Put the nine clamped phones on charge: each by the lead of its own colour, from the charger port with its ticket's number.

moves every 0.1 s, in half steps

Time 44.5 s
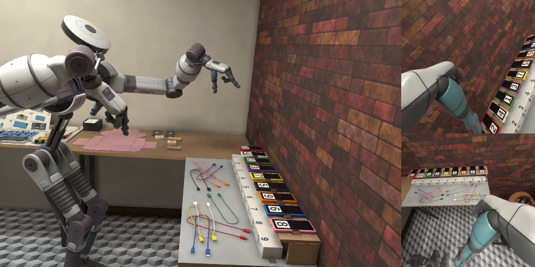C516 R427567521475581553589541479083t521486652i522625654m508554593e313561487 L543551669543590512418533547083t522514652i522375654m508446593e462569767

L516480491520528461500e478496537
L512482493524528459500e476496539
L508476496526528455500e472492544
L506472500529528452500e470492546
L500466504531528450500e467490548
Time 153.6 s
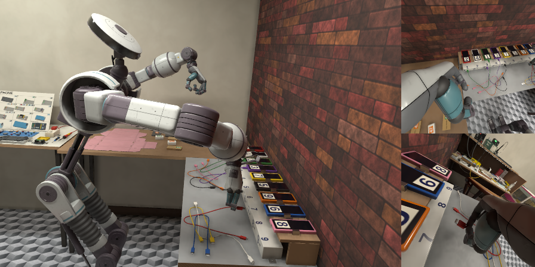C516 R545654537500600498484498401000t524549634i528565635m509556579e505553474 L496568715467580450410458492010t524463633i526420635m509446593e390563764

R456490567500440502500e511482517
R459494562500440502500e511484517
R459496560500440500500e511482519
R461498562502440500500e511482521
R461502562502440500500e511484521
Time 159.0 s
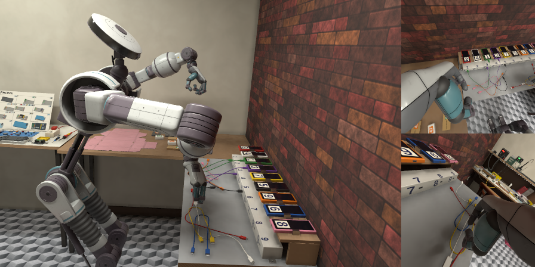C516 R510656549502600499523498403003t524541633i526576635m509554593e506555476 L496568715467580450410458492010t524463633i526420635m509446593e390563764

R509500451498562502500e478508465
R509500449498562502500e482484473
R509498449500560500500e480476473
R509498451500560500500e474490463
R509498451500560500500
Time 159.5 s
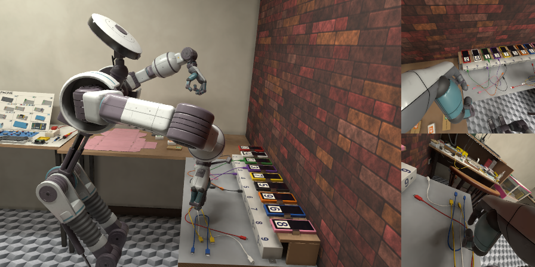C516 R513656535500600498461498408003t524541633i526576635m509554593e500553467 L496568715467580450410458492010t524463633i526420635m509446593e390564764

R511498449500560500500
R509500447500560502500
R509500445500558502500
R511500445500558500500e458502456
R513498443500560500500e456500456
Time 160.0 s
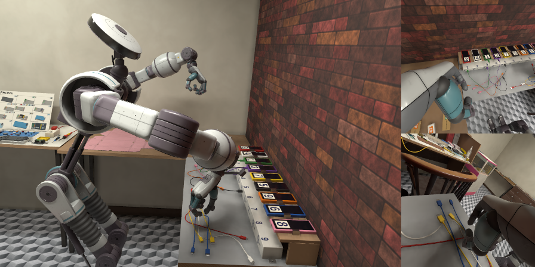C516 R516655520498600499418498443003t524541633i526576635m509554593e489556454 L496568715467580450410458492010t524463633i526420635m509446593e390563764

R513498441500560500500e451500455
R511500437500560500500
R512498431500558500500
R512502431500554500500
R512504435500548500500
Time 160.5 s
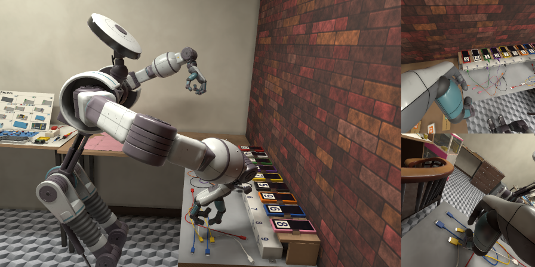C516 R519655503497600500400497494003t524541633i526576635m509554593e475557442 L496568715467580450410458492010t524463633i526420635m509446593e390563764

R511514441500540500500
R509532451500530500500
R506542468500518500500
R503544484
R502532496
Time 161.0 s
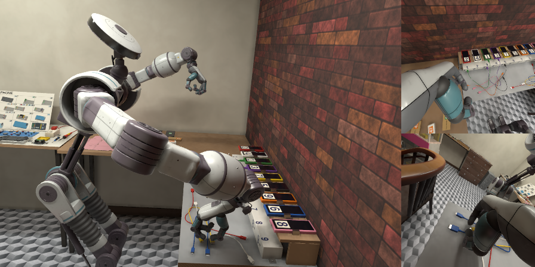C516 R521665493496600501401496513003t524541633i526576635m509554593e469561438 L496568715467580450410458491010t524463633i526420635m509446593e390563764

R500514500
R500502500
hold
hold
R498512492
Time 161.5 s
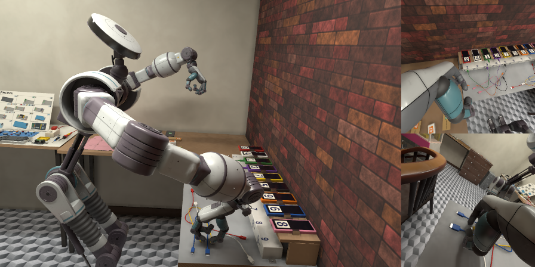C516 R521666493497600501401497513003t524541633i526576635m509554593e470562439 L496568715467580450410458492010t524463633i526420635m509446593e390563764

R497524486500496500500
R497526488
R500520494
R500516498
R500516500
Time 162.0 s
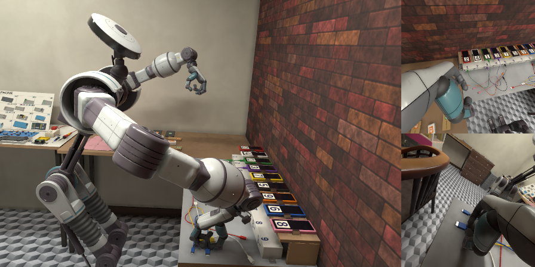C516 R521671491497600501401497511003t524541633i526576635m509554593e470564439 L496568715467580450410458492010t524463633i526420635m509446593e390563764

R500510500
R500504500
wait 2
R500500500t500502500i500497500
R502496500t500504500i501496500
R502496500i501495500
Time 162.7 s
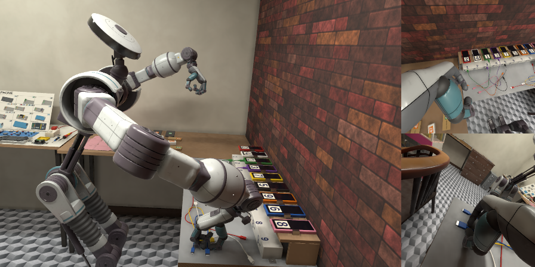C516 R521672491497600501401497511000t524544633i527572635m509554593e470564439 L496568715467580450410458492010t524463633i526420635m509446593e390563764

Rt500504500i501495500
Rt500503500i500496500
Rt500503500i500495500
Rt500504500
Rt500504500
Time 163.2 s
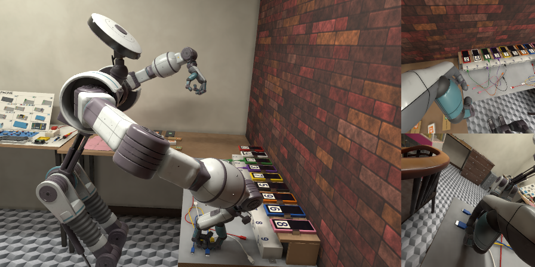C516 R521671491497600501401497511000t524548634i528567636m509554593e470564439 L496568715467580450410458492010t524463633i526420635m509446593e390563764

Rt501503498i501497498
Rt502511493i503488493m500500497
Rt503519487i504481487m500499496
Rt504522485i503479485
Rt504523485m500500496
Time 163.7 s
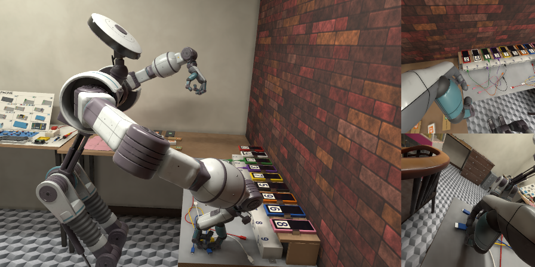C516 R521671491497600501401497511000t522549633i529565634m509553589e470564439 L496568715467580450410458492010t524463633i526420635m509446593e390563764

Rt505520488i502482488m500500496
Rt505518490i503483490m500500496
R498492500t505516491i503486492m500500496
R496480500t504514492i502488493
R496464500t504512494i502490494m500501498
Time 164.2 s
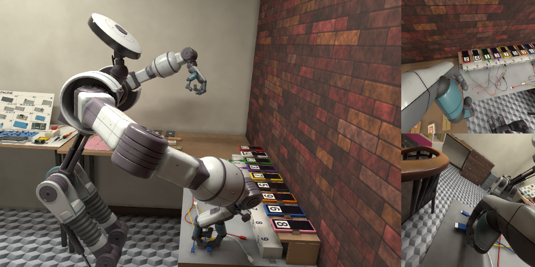C516 R520669491497600501401497511000t522549634i529564635m509554583e469563438 L497568715467580450410458492010t524463633i526420635m509446593e390563764

R498452500t504509495i501492496m500501500
R503434510500490500500t503506497i500495498m500501502
R506416528500474502500t502504498i499497499m500500503e510468505
R511420555500460504500m500500504e541464526
R519438583500452504500
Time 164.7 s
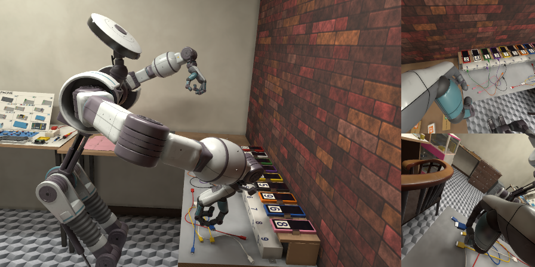C516 R522650499496600501401496490000t522548634i529564636m509554586e471556439 L496568715467580451410458492010t524463633i526420635m509446593e390563764

R522458599500446504500
R524468601500444506500t503506497i500496497m500500501
R519480597500442506500e587480579
R519488593500442504500t503507497i500495497e583460586
R519498591502444504500e577466588
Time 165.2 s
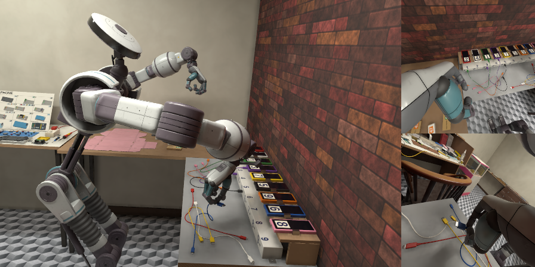C516 R526643523493600498417493445000t522548634i528565635m509554588e493550458 L497568715467580451410458492010t524463633i526420635m509446593e390563764

R519510589504444504500t503508496i501494497e569480586
R519520589504444504500i502493496m500500499e565472593
R519528589504444504500t504509496e561480597
R519536589504444502500t504509495i502492495e553502591
R519548589504444502500t503510495e547520588
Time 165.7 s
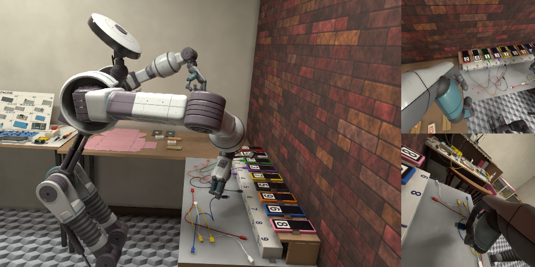C516 R531651550490599497462493408000t523549634i530565635m509554587e510546484 L496568715467580451410458492010t524463633i526420635m509446593e390563764

R521548583506452502500t502507496i499494497e541524584
R520546571504462502500t502505497i499496498
R523536555504472502500
R526528541504482500500m500500502
R528524529504490500500
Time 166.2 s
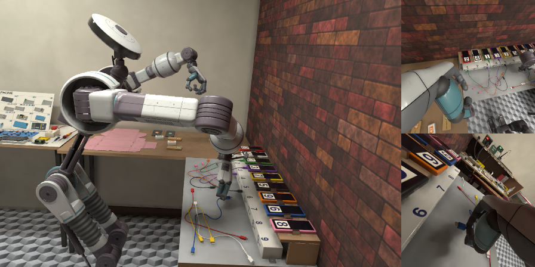C516 R537661566488599497490496401000t522548634i528565635m509554588e518552502 L496568715467580451410458492010t524463633i526420635m509446593e390564764

R533522520502494498500
R539520516t503507497i501494497m500500499
R541518512
R540514506t503508496
R538512502i501493496
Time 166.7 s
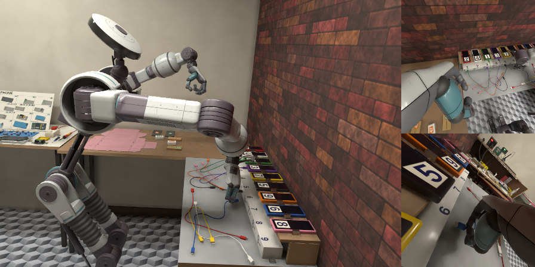C516 R548666570489599497492496400000t522548634i528564636m509554587e520556508 L496568715467580451410458492010t524463633i526420635m509446593e390564764

R526508501t503509495
Rt504510495i502492495m500500499
R502500500
hold
hold
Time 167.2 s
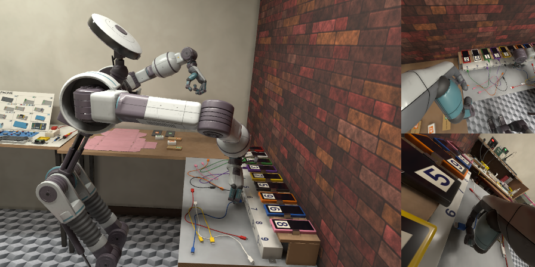C516 R550667570489599497492496400000t523548634i530564636m509554586e520557509 L496568715467580450410458492010t524463633i526420635m509446593e390564764

Rt502507496i499495497
R500500500498506502500t502505497i499496498m500500501
R502498502496514504500
R504498502492518506500
R504498502492520506500
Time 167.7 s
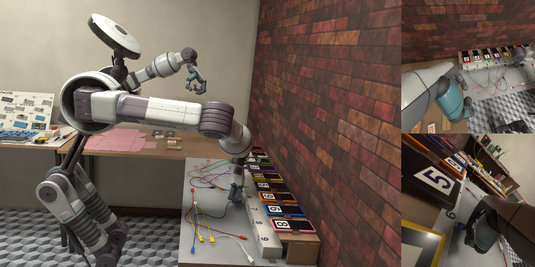C516 R550666570485599495482492402000t522548634i528564636m509554587e521559512 L496568715467580451410458492010t524463633i526420635m509446593e390564764

R504498502492518504500t503507497i501495497
R504498502494514504500
R502500502496508502500
Rt503505497i501496498
hold
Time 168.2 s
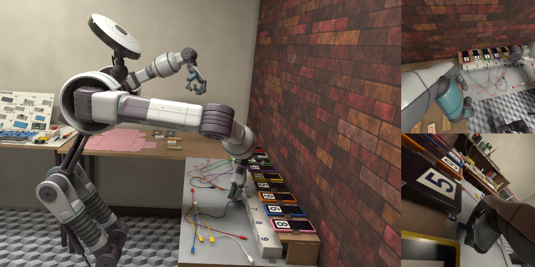C516 R551666570482598493473488404000t522548634i528564636m509554587e522561515 L496568715467580451410458492010t524463633i526420635m509446593e390564764

hold
Ri500496498m500500501
R502500500
R508500498500502500500
R510500497e500494506
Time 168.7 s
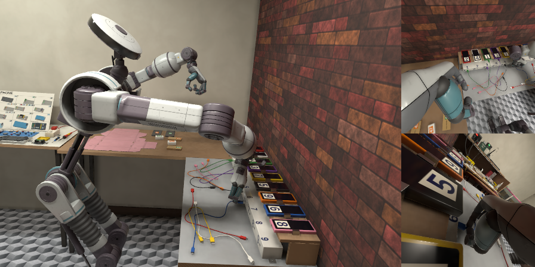C516 R552666570482598493473488405000t522548634i528564635m509554588e522561515 L496568715467580450410458492010t524463633i526420635m509446593e390564764

R510500499
R512498501
R512502501
R518500501
R520498499
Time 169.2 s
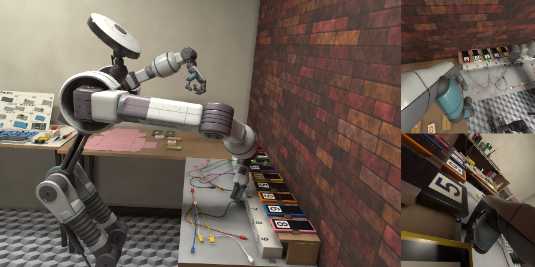C516 R554666570482598493473488405000t522548634i527566637m509554588e522561517 L496568715467580450410458492010t524463633i526420635m509446593e390563764

R524498497t503507497i501493496
R528500496
R530502498t504507496i502490494m500500499
hold
hold
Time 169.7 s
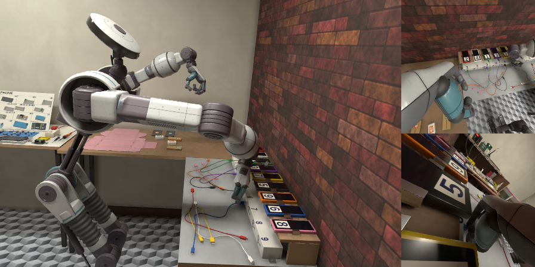C516 R555667570482598493473488405000t520554631i527569639m509554587e522561518 L496568715467580450410458492010t524463633i526420635m509446593e390563764

Rt504499500i502491494
hold
Rm500500501
R526494497
R530494496
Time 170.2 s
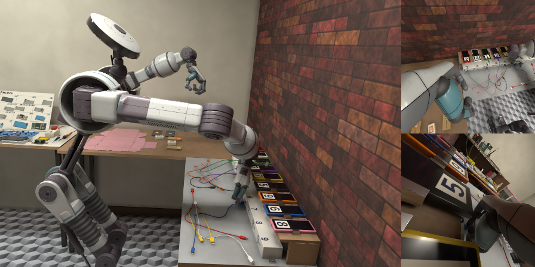C516 R555667571481598493473488405000t520553632i527569639m509554588e522562519 L496568715467580450410458492010t524463633i526420635m509446593e390563764

R532494498
hold
hold
hold
hold
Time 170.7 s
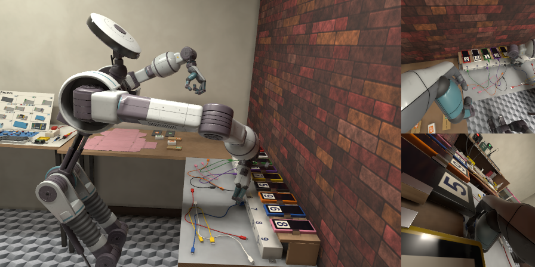C516 R556668571481598493473488405000t520552632i527569639m509554588e522562519 L496568715467580450410458492010t524463633i526420635m509446593e390563764

R522490495
R514492495500500498500
R506494498
R498496498
R492498500500498500500
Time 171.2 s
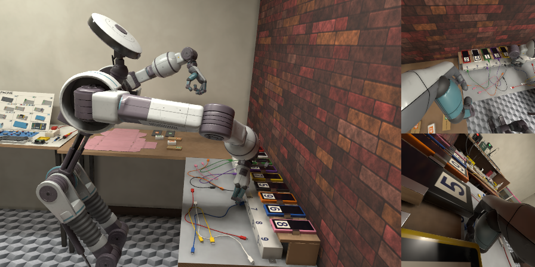C516 R555668570481598493472488405000t522551632i527566637m509554588e522562518 L497568715467580450410458492010t524463633i526420635m509446593e390563764

R486500501500500502500t503503499i502493496
R482502503t502504499i501495497
R482502501t502505498i501494496
R488500501m500500499
R496500500t502506498i501493496
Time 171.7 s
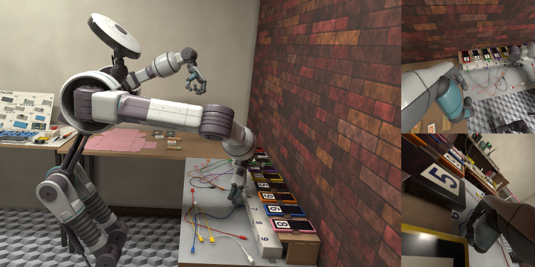C516 R551668571481598493473488405000t523551632i528565636m509554588e522562516 L496568715467580450410458492010t524463633i526420635m509446593e390563764

hold
Rt503507497i502493495m500500499
hold
Rt502502498i501498496m500500501
Rt501494500i499506499m499500504
Rt501488501i499512500m499500506
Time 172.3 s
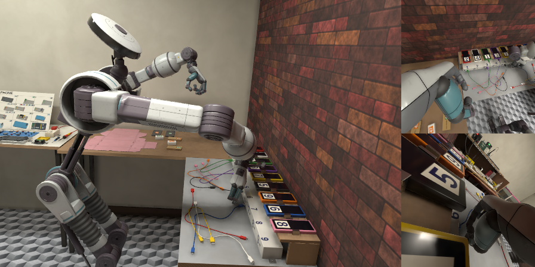C516 R551668571481598493472488405000t523551631i528567635m509554588e522562517 L496568715467580450410458492010t524463633i526420635m509446593e390563764

Ri499511501
Ri499507501
Ri499502500
Ri499500500
Rt500500501
hold
Rt500501500
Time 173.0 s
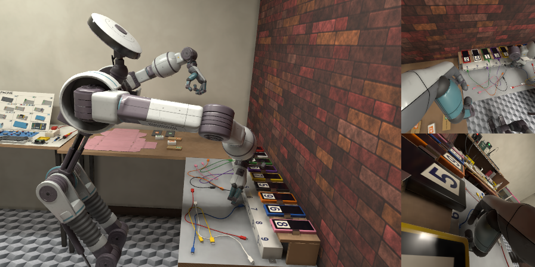C516 R551668571481598493472488405006t524539633i526577636m508554593e522562517 L496568715467580450410458492010t524463633i526420635m509446593e390563764

Rt500501500
R500498500
R500492496500496500500
R498488492500490498500
R497490490502484494500
R497494490502476492500
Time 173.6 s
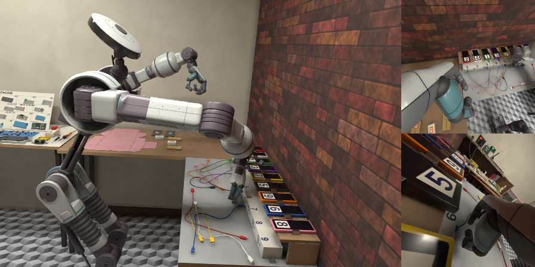C516 R551666569484598492481489402005t524540633i526577636m508554593e521559514 L496568715467580450410458492010t524463633i526420635m509446593e390563764

R497498490502472492500
R497498490502470492500
R498500492502468492500
R498500492499468490500
R499500490499470490500
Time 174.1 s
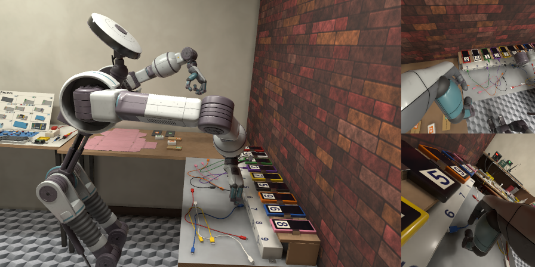C516 R551666567496599490509490401005t524540633i526577636m508554593e520554510 L496568715467580450410458492010t524463633i526420635m509446593e390563764

R499500490500470492500e498474492
R497500490498472492500e498476492
R498498492498476492500
R500500492498482494500
R500502494500486496500
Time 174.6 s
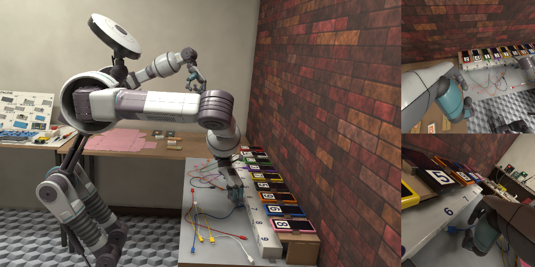C516 R551666564504599488530488405005t524540633i526577636m508554593e520549508 L496568715467580450410458492010t524463633i526420635m509446593e390564764

R500500496500492498500
hold
hold
hold
R508506506500496500500
R517512509500490500500
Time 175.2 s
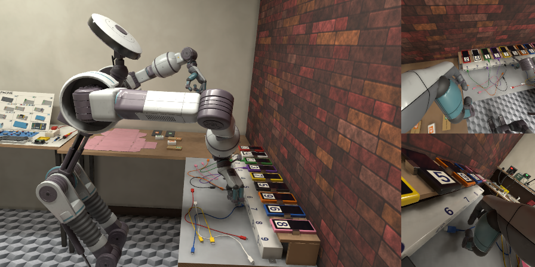C516 R551666564505599489533487406005t524540633i526577636m508554593e520548508 L496568715467580450410458492010t524463633i526420635m509446593e390564764

R519514511500486500500
R517514511500488498500
R512514507
R506514504502498500500
R502516502
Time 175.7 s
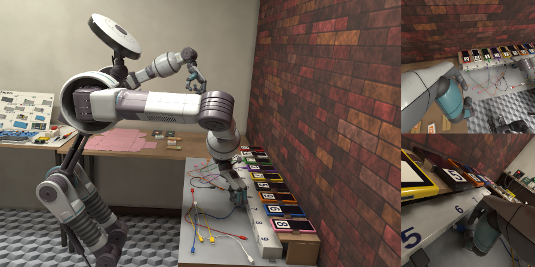C516 R555670567507599489541488409005t524540633i526577636m508554593e520550510 L496568715467580450410458492010t524463633i526420635m509446593e390564764

R500516500
R500510500
hold
hold
R500500498t500502501i500497500
R500498498t500504501i500495500
